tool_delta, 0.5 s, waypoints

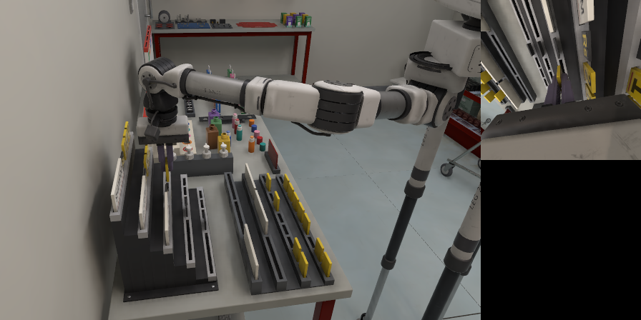R -165 474 753, 0 100 2, -99 0 -17, 5. Base. Camera 656, 1 52 86, 100 -3 0

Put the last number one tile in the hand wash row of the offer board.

R501504516500501499495 B500500500
